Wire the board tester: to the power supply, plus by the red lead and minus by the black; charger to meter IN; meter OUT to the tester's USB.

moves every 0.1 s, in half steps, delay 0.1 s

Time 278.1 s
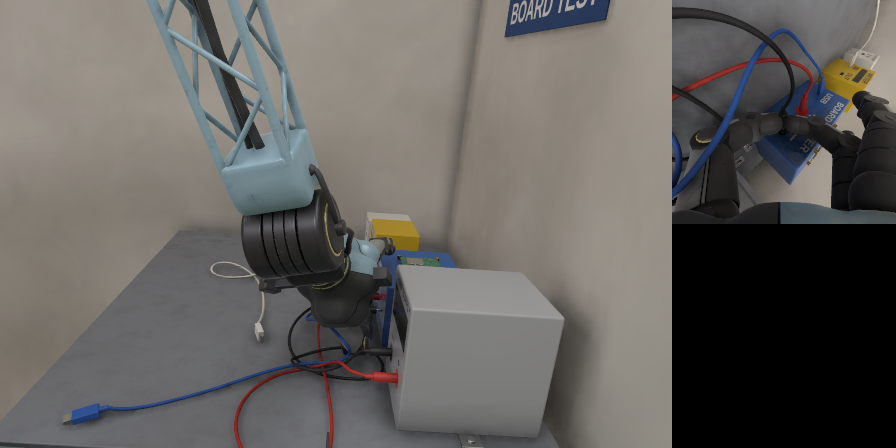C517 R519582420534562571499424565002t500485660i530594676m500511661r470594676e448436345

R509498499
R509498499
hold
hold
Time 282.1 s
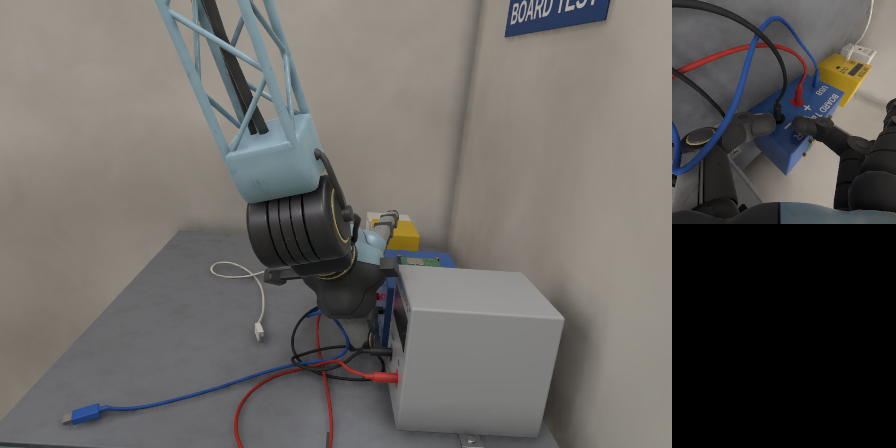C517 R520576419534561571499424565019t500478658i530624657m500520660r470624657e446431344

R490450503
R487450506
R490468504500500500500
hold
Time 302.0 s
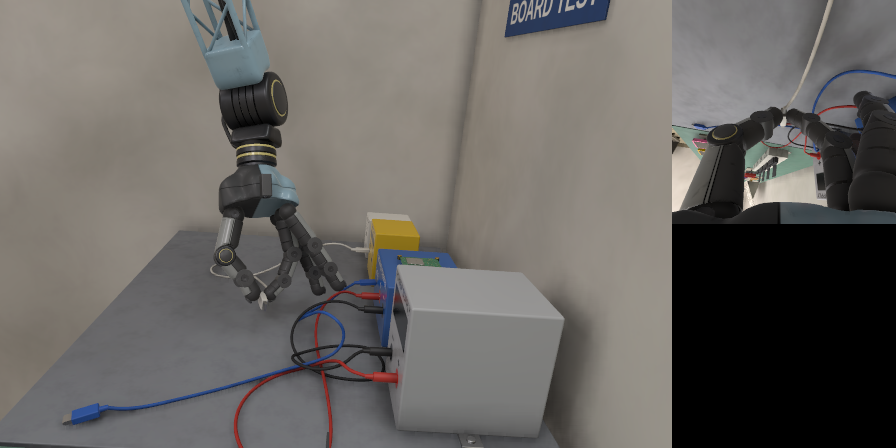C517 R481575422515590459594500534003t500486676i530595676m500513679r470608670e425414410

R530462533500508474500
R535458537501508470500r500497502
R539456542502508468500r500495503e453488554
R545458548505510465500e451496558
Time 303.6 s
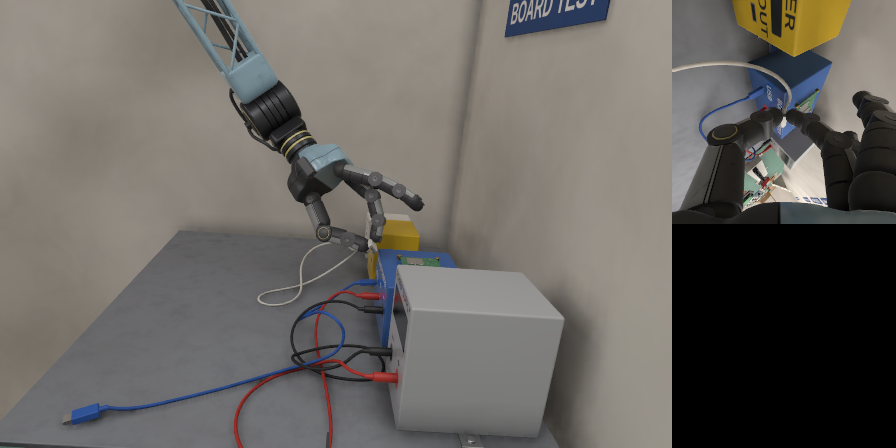C517 R518564450565565459571430502003t500486676i530594676m500512678r470597675e406431444

R500500500500498500500t500504498i500504499m500492497r500501499
R500500500i500506497r500505498
Ri500507497r500507497
Ri500506497m500492497r500506497
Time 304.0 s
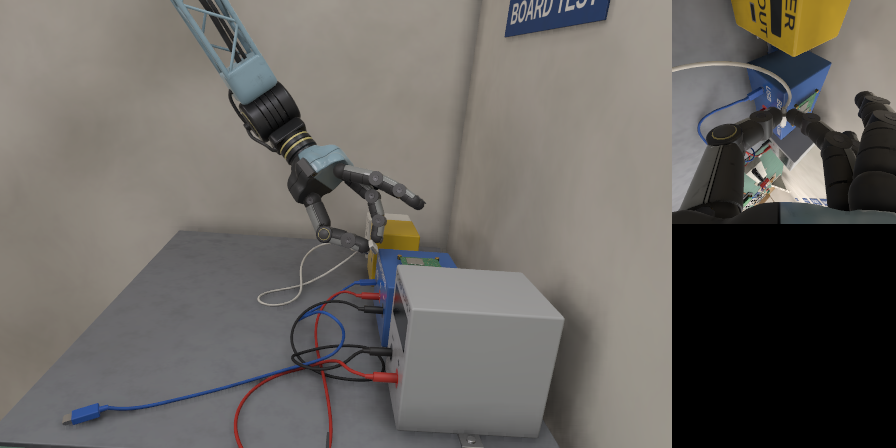C517 R518564450565564460571430502004t500486676i530599674m500513679r470599674e406431444

hold
R502504501t500504499i500504498m500493498r500504498
R504508500i500504498m500494498r500504498
R504508500i500505497r500505497
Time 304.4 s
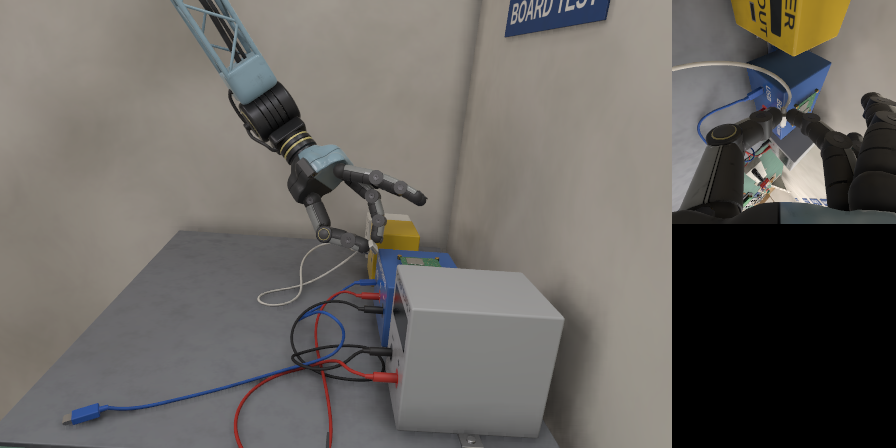C517 R518565450565564460571430502004t500485676i530604672m500513679r470605671e406432444

R504506500
R504504500i500503498r500503498
R504504500
R504504500
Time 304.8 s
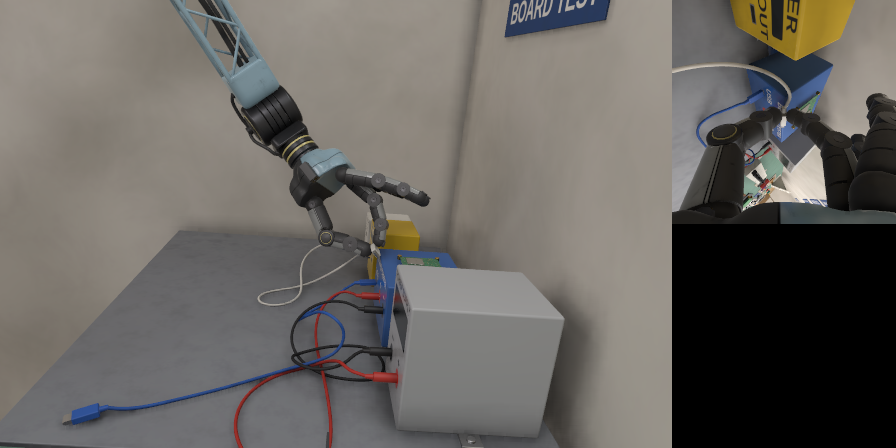C517 R519566450565564460571430502004t500485676i530609669m500513679r470609669e407433443

R504504500
hold
R503504499
Rt500505498m500493497
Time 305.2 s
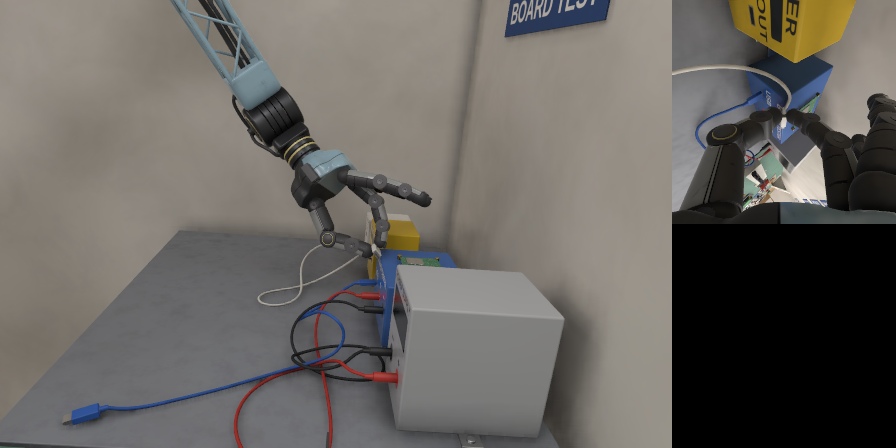C517 R520566450565564460571430502004t500485676i530609669m500513679r470609669e407434443

Ri500498501m500492497r500498501
Rt500506498i500496502m500491497r500496502
R503502499i500495503m500491496r500494503
Ri500495503r500495503
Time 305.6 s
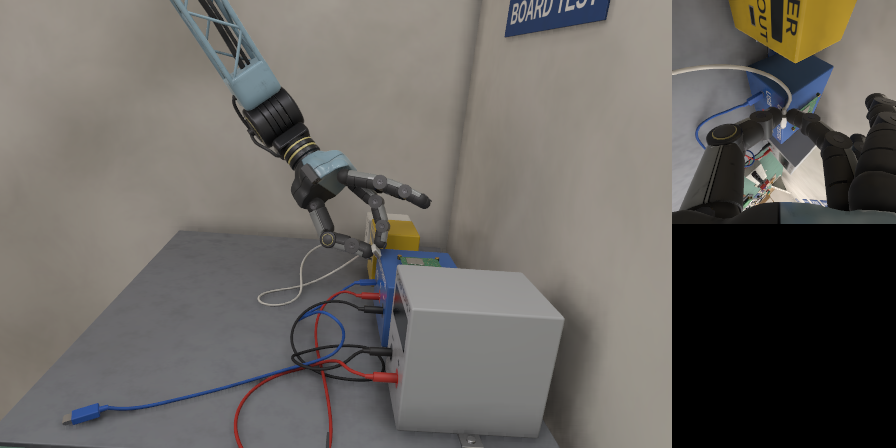C517 R520566450565564460571430502004t500486676i530606671m500513679r470605671e407434443

R503504499498502499500i500495503r500496503
R504504500496506500500r500497502
R506506502494508500500
R508506501489510500500
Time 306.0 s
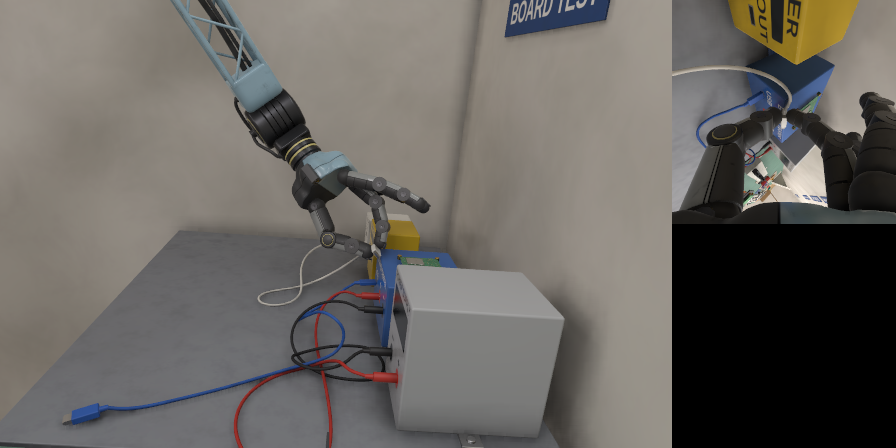C517 R520567450564563456571430502004t500486676i530601673m500513678r470601673e408436443

R507506503487512499500
R507508503489512500500
R506506500492508499500
hold
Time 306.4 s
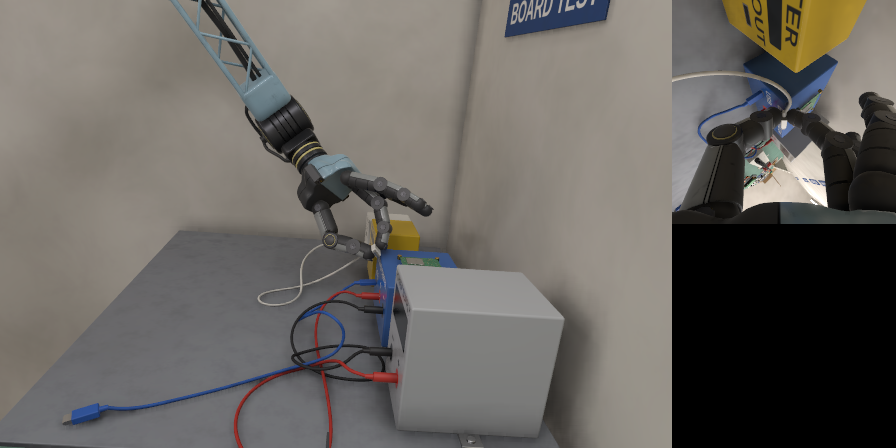C517 R521567450560559446571430502004t500486676i530601673m500513678r470601674e411444444

hold
hold
R496498499
R490490498t500509496i500499500m500487495r500499500
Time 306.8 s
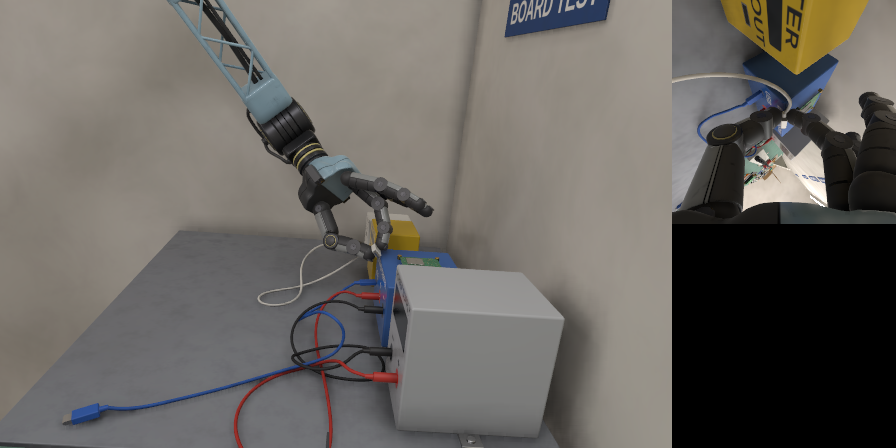C517 R520567450560559446571430502004t500486676i530601673m500513678r470601674e410444444

R483482500i500497501r500497501
R477476504500498500500t500507497i500496502m500491497r500496502
R471478514495488491500t500505498i500499501m500492497r500499500e453478533
R469484524488480482500i500502499r500502499
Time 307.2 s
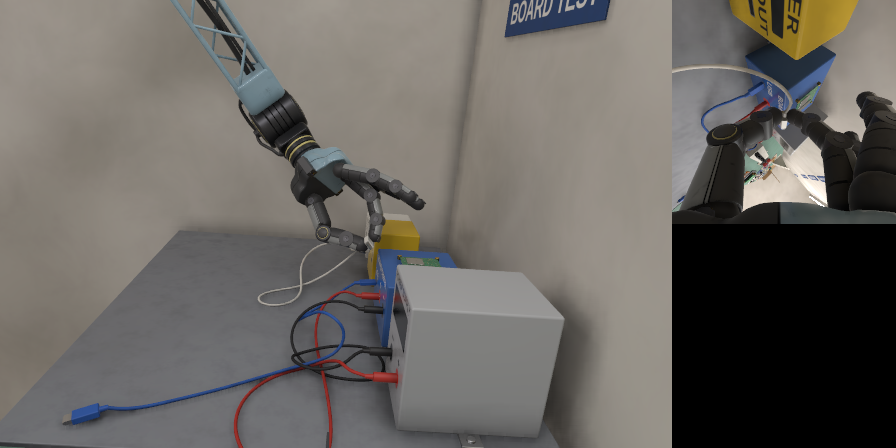C517 R516563451563557447569428505004t500486676i530598675m500513678r470597675e405438447

R465486533487474480500t500506498m500491497
R469488531490472481500t500507497i500501500m500489496r500501500
R472488528495470481500t500506498i500498501m500491497r500498501
R471490529497468481500i500499500m500492497r500500501
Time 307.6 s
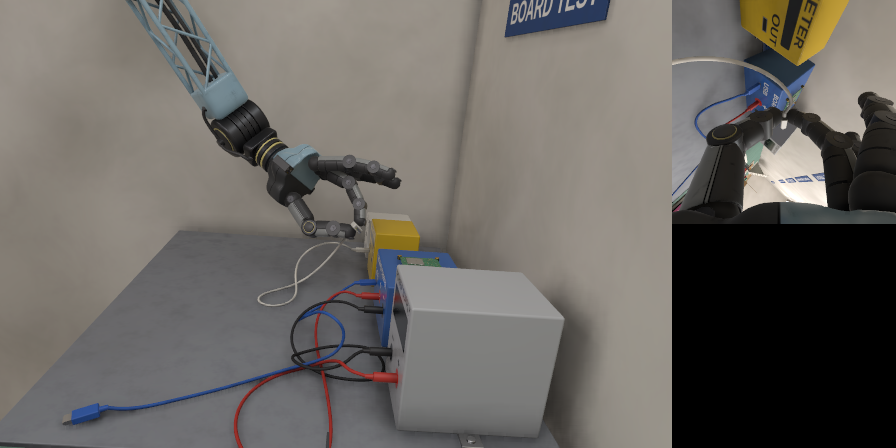C517 R511560457578545456557421522004t500486676i530600674m500513678r470600674e393439456

R472492532498468484500m500490497e412518547
R475492531501468487500t500508497i500499500m500489496r500499500
R479494532506468490500t500507497m500490496r500499500
R480496535509468493500t500506498i500499501m500492497
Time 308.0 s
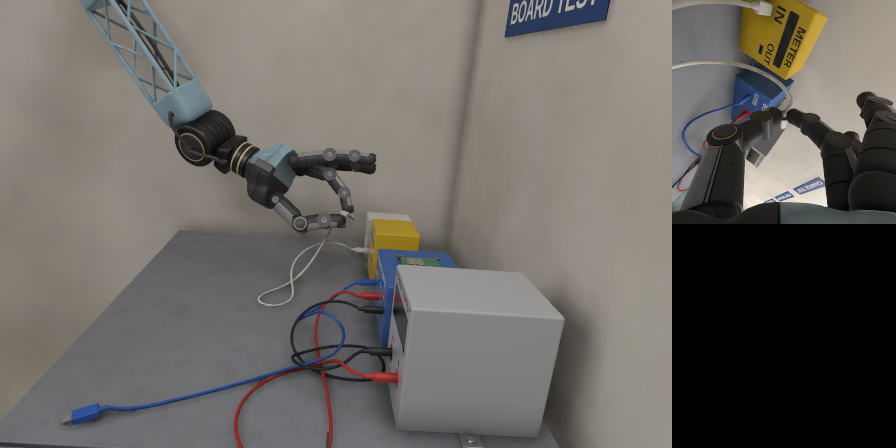C517 R505559465591535477542416534004t500486676i530598674m500513679r470598675e375442466

R482498536511468494500i500501500m500491497
R484500535512470496500t500507497i500502499m500491496r500501499e467512513
R489504534515470500500t500508497i500499500m500489496r500499500e492504503
R490504535517470500500t500507497m500490496
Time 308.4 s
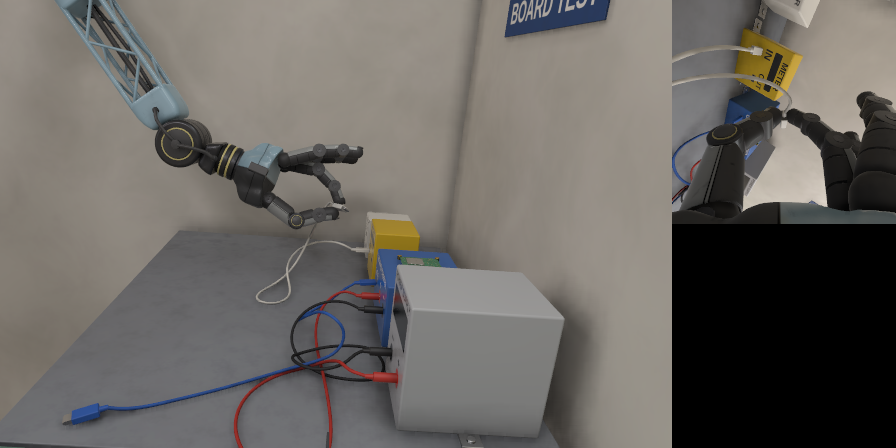C517 R502558473594533501531412536004t500486676i530599674m500513678r470599674e365444471

R494506536520470504500t500508497i500498501m500488496r500498501
R496508537522470504500t500509496i500498501m500487494r500498501
R498510538525470508500t500510496m500486494r500498501
R500510539526470510500t500511495i500498501m500484493r500498501
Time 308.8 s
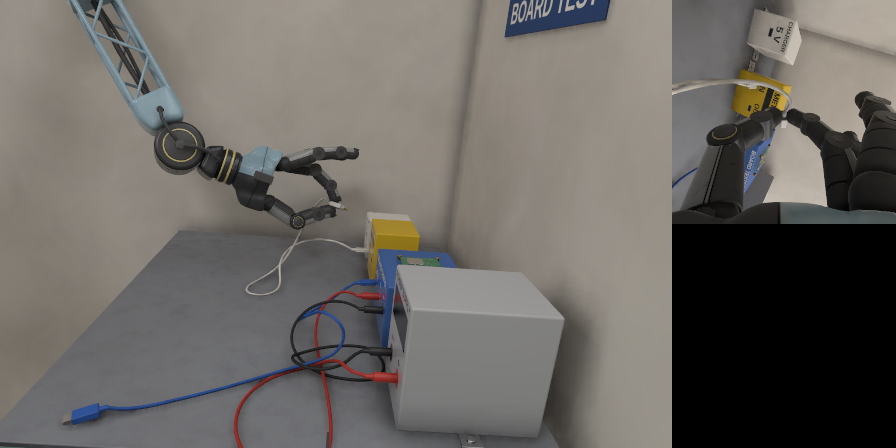C517 R500560483590533529526407527003t500486676i530596675m500512678r470597675e375440466

R502510538526470510500
R505514536526470510500
R509514538525470512500
R512516535525470514500
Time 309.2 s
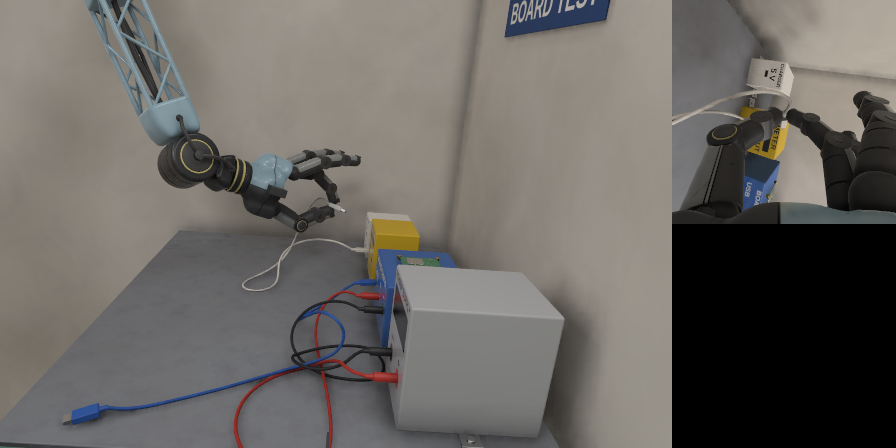C517 R501564492579532552529405515003t500486676i530595676m500512678r470595676e391439458

R513518533525470514500
R513520531525470514500
R517520533525470514500
R519518533525470514500e566552459
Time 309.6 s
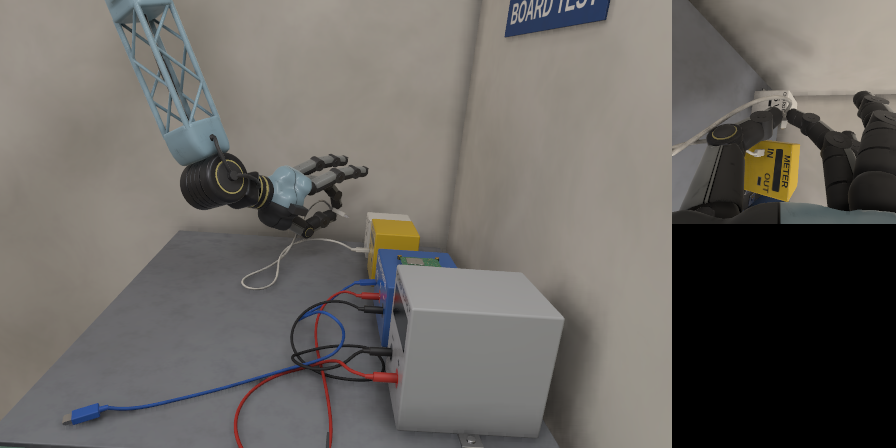C517 R502568498565529570535407507003t500486676i530595676m500512678r470595676e402443451

R519520533521468513500
R517522533519468512500
R520524525514478508500
R521526517
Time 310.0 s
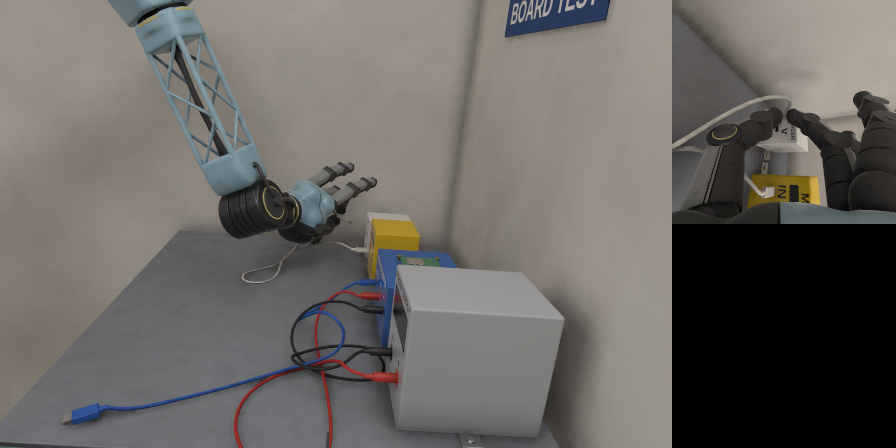C517 R506574506545523586543410502003t500486676i530595676m500512678r470595676e416458441

R518522514
R515518506t500509496i500499501m500486494r500499501
R510510502t500506498m500490496
Rt500505498i500502499m500492497r500502499
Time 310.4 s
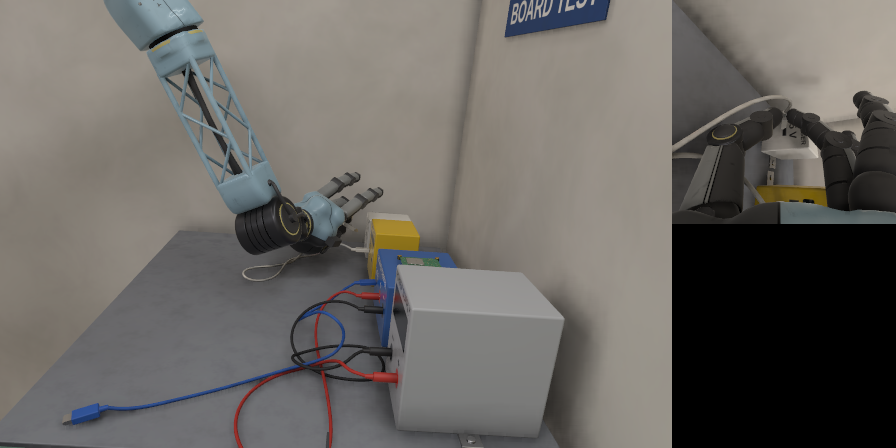C517 R509578508544522587543410501003t500486676i530595676m500512678r470595676e418464440

Ri500504498r500504498
Ri500506497r500505497
Rt500506498m500491497r500505498
R506502496506504500500t500508497i500501500m500488495r500501500
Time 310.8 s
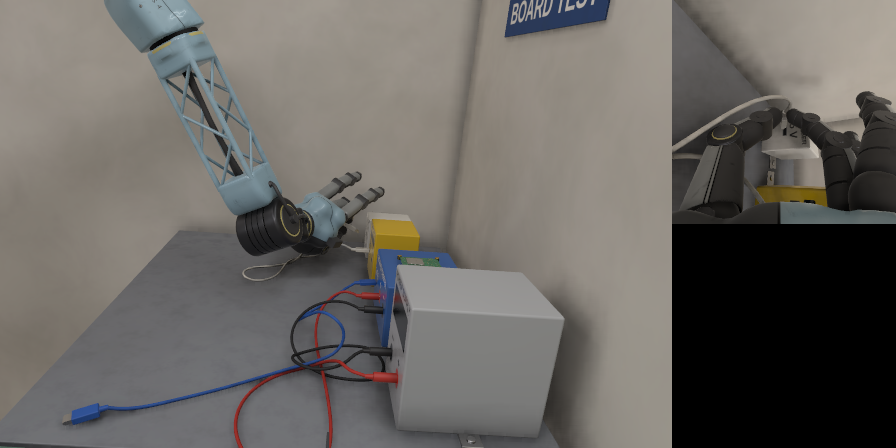C517 R509578508544522587543410501004t500486676i530600674m500513679r470600674e418464440

R511504494513508501500i500497501r500498501
R514504493511506500500i500496502r500496502
R513500494i500496502r500497501
Rr500497501
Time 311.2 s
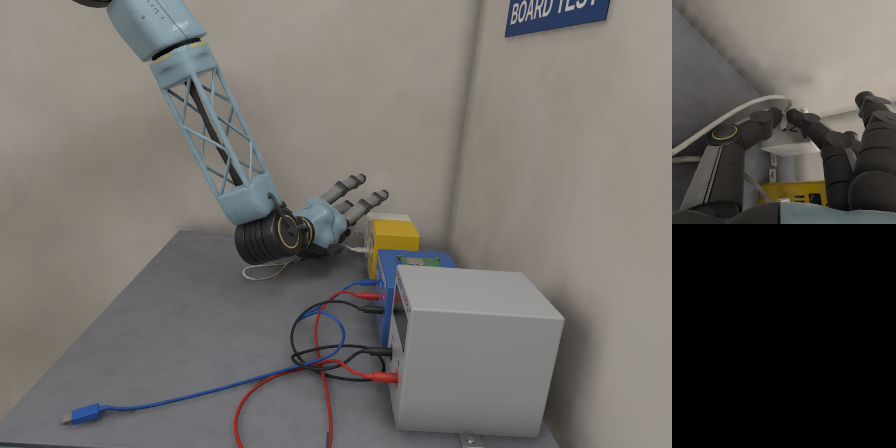C517 R512578507547516587543410493003t500486676i530597675m500512678r470597675e420468438

Ri500498501
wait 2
R500500500
R504502501
R505502504
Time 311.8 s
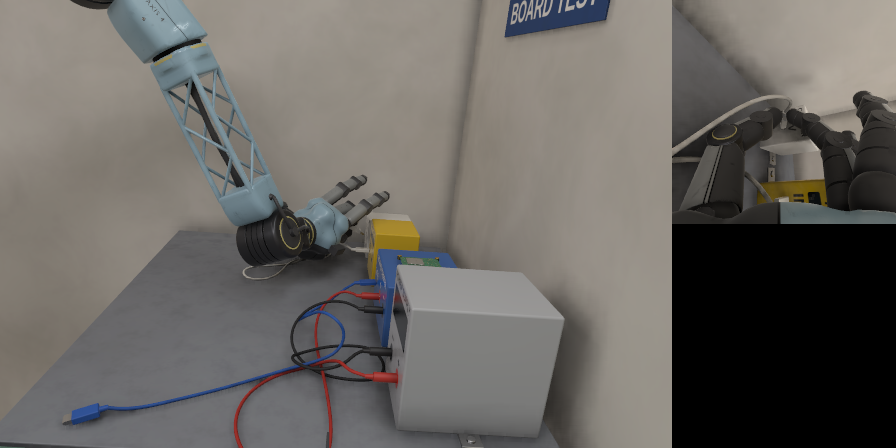C517 R512579507547516587543410494003t500486676i530595676m500512678r470595676e420468437

R505502504
R504500501
R504500501
R504502501
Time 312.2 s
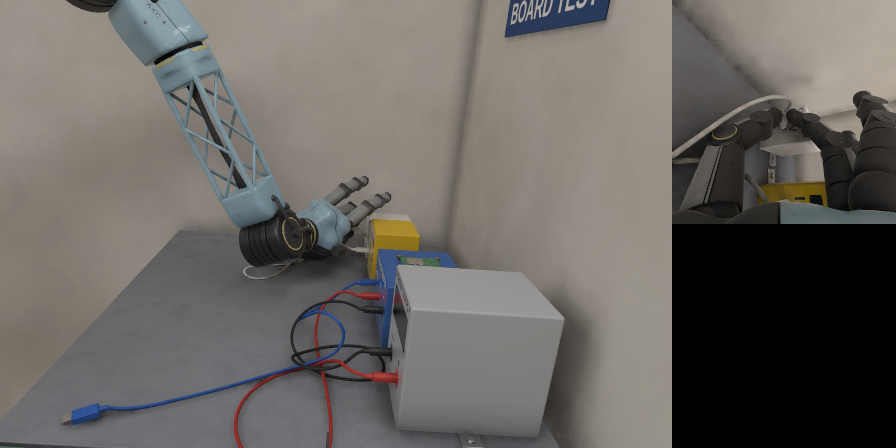C517 R513579507547516587543410494003t500486676i530595676m500512678r470595676e420469437

R504502501
R504502501t500509496m500486494
R500500500t500512495m500483492
Rm500482492
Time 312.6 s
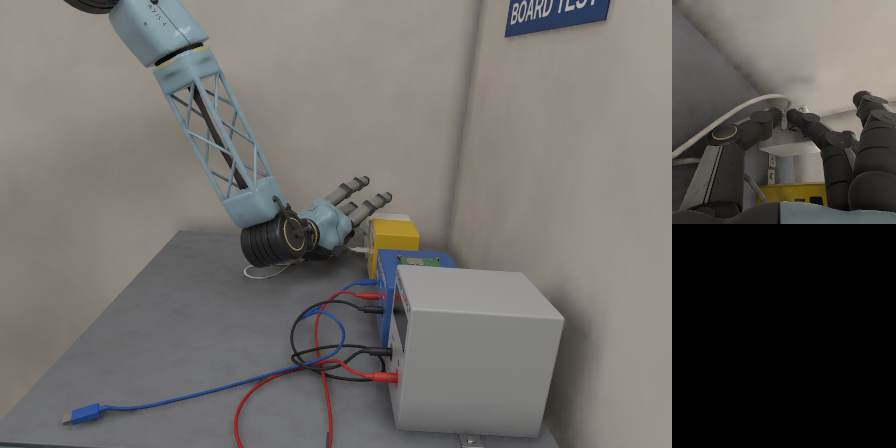C517 R513579508547516587543410494003t500486676i530595676m500512678r470595676e420469437

hold
Rr500499500
hold
hold
R501500498496510500500t500508497i500499500m500488495r500499501
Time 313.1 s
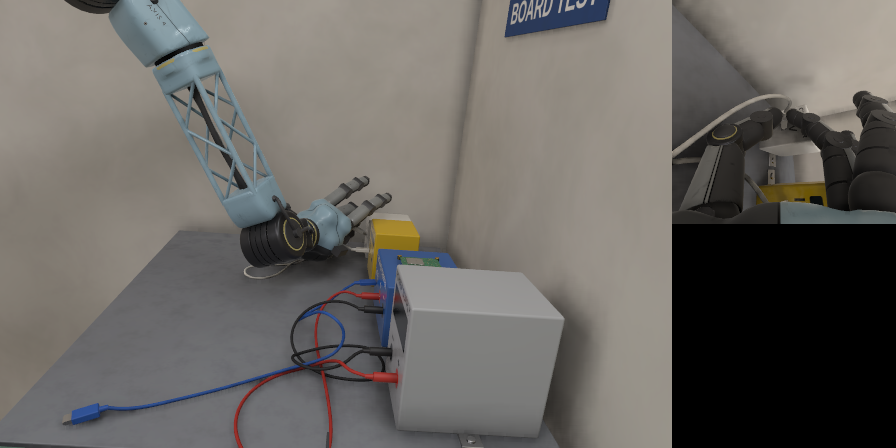C517 R513579508547516587543410494003t500486676i530595676m500512678r470594676e420469437

R501500498489522500500
R499502502486528499500t500509496m500486494r500501500
R497504503486528499500t500508497m500488495
R497506503486530499500t500509496m500485494
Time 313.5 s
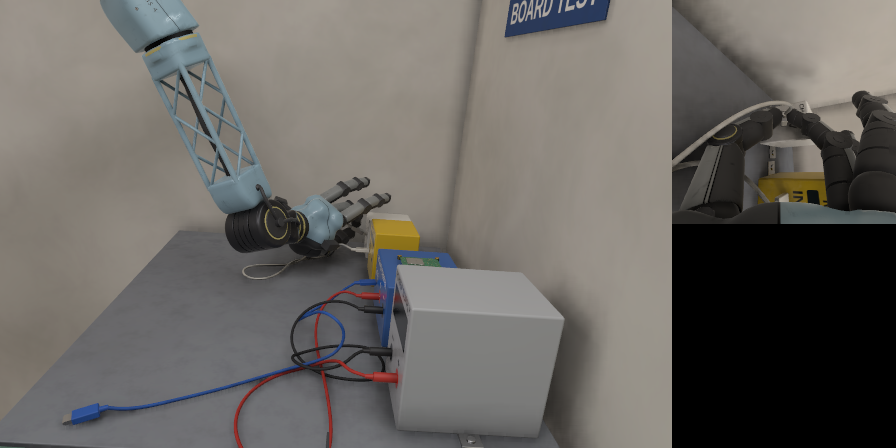C517 R513580507562523575541409494003t500486676i530594676m500513678r470594676e415463443

R497506503486528499500t500508497m500486495
R497504503491518501500t500510496m500484493
Rt500512495i500501500m500482492
Rt500513495m500479491
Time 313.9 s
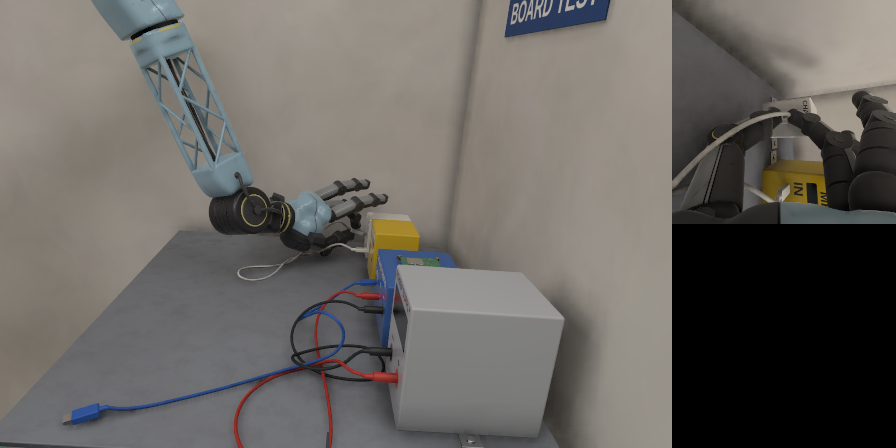C517 R513580508571527565540409495003t500486676i530594676m500513678r470595676e410460447

Rt500515494m500477490
Rt500516493m500475488
hold
R502502501498504499500
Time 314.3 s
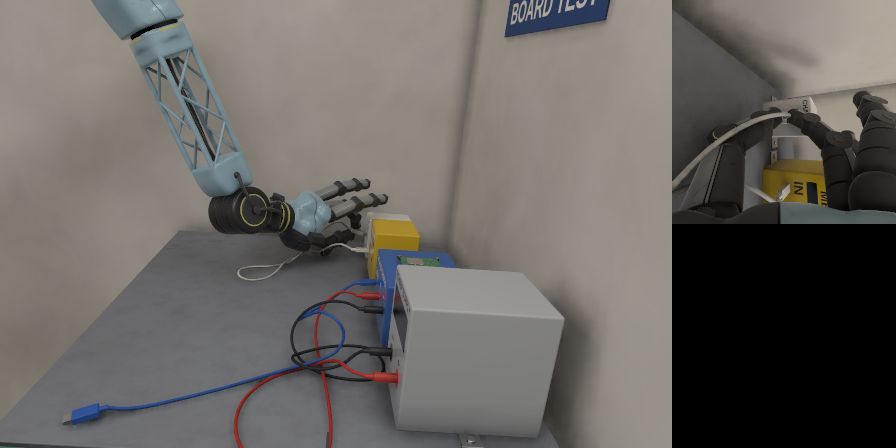C517 R513580508571528565540409495003t500487676i530595676m500513678r470595676e409460447

R501502503494514500500
R500504506488524502500
R500506506484528502500e451494536
R501506507484530502500
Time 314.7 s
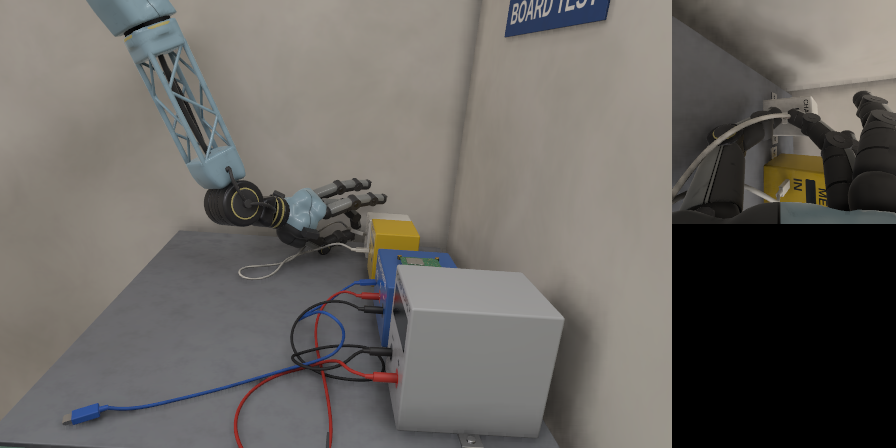C517 R513581509579532552540408496003t500487676i530595676m500513678r470595676e403458453

R501506507483532504500
R502506505485530505500e453506531
R502506501490520503500
hold
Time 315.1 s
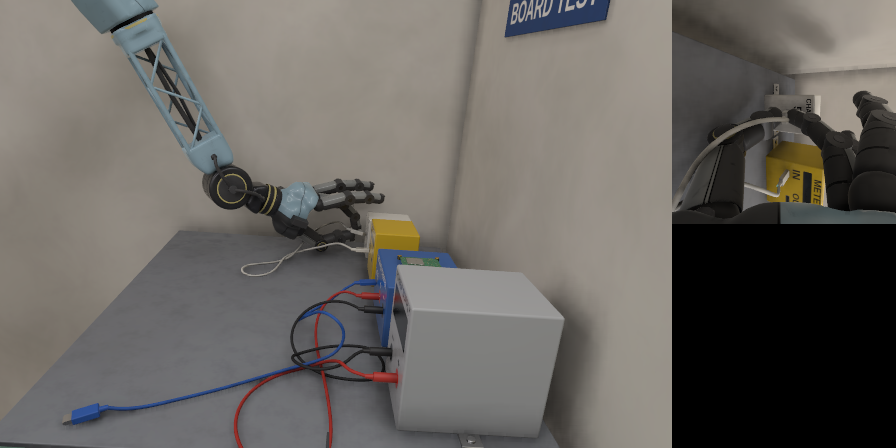C517 R513581510586537534541409497003t500487676i530595676m500513678r470595676e394459459

hold
hold
R505510498497504503500t500518491m500471485
R505512498495508502500t500519491m500470485
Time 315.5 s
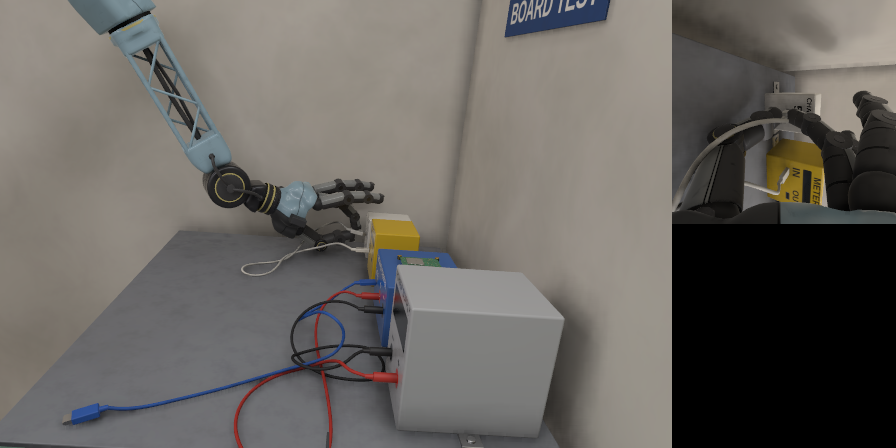C517 R512581510587538532541409497003t500487676i530595676m500513678r470595676e393460460

R507512499
R508514497497506503500
R509514495
R511512494
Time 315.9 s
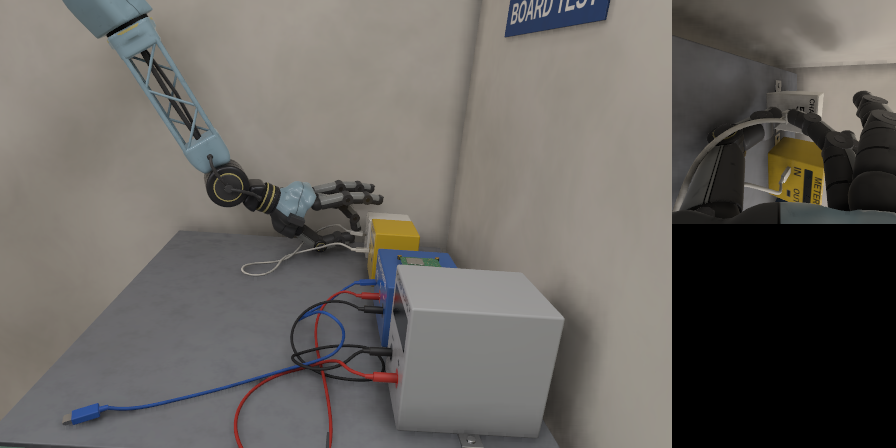C517 R512582510588539528541409498004t500486676i530595676m500513678r470595676e391461461

R511512494
hold
hold
R512514496t500521490m500467484
R516514498500502506500
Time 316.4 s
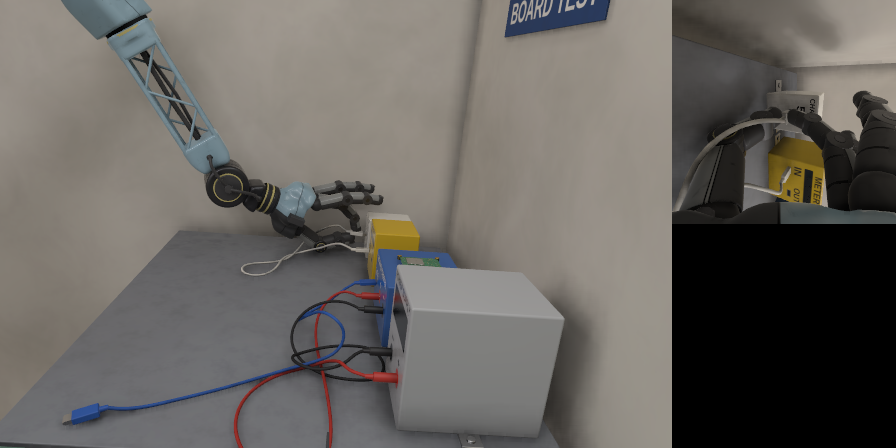C517 R513582510588538528541409498004t500486676i530595676m500513678r470595676e391462461

R516516498m500467483
R519518497
hold
hold
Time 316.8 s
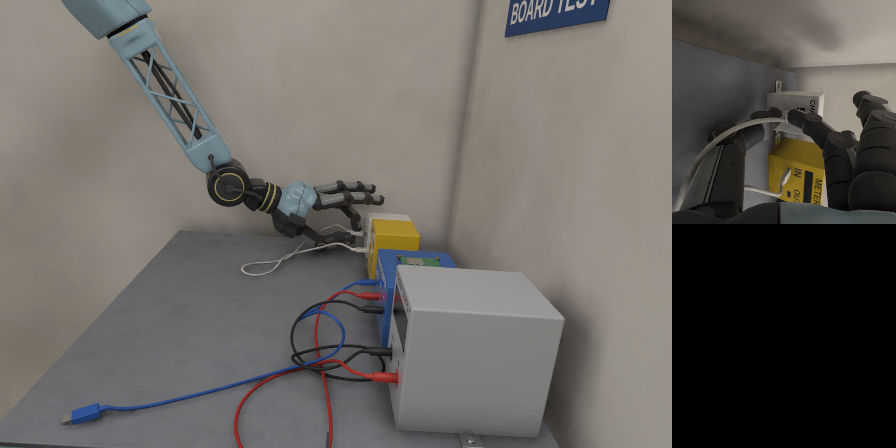C517 R513582511588539528541409497004t500487676i530595676m500514677r470595676e391462461

R515516495500500506500
hold
hold
hold
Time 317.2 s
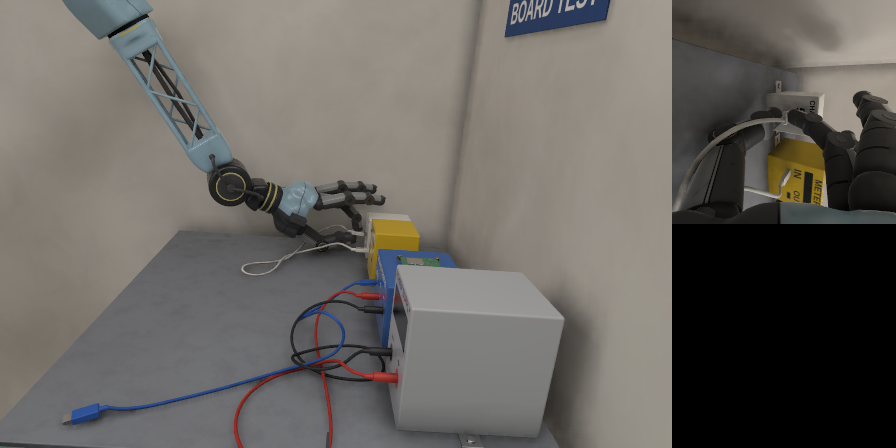C517 R513582511587539528542409497004t500487676i530595676m500514677r470595676e392462461

R517518494
hold
R520518493
hold
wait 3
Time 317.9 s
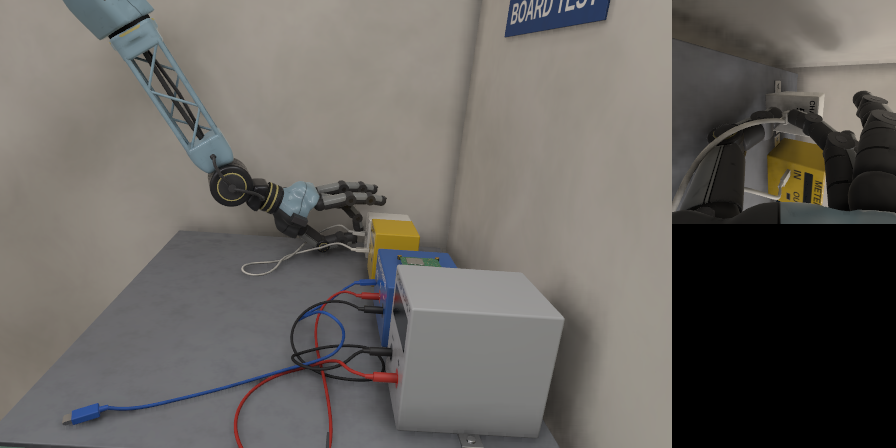C517 R514582510587539528542409497004t500487676i530595676m500514677r470595676e392462460

R514516491
R515518489
R518518488
hold
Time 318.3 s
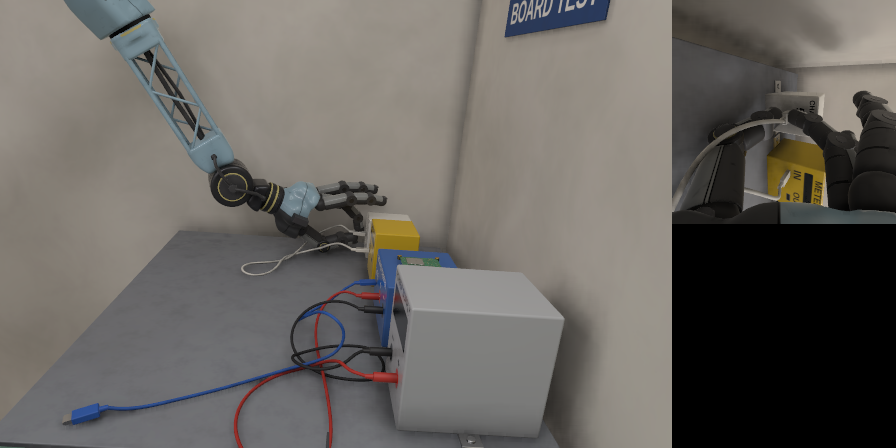C517 R514582510587539529542409498004t500487676i530595676m500514677r470595676e392462460

hold
hold
R511512494t500518491m500469486
R506508496t500517492m500472488
R499504497t500516493m500473489
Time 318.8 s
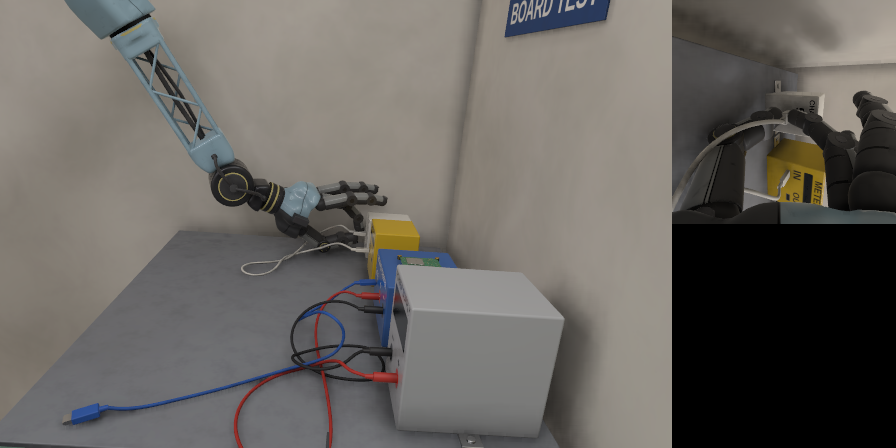C517 R514582510587540529542409498004t500487676i530595676m500514677r470595676e392461460

R496500499t500515493m500475490
R497500497499502502500t500514493m500476490
R496502499t500514493m500477490
Rm500477491
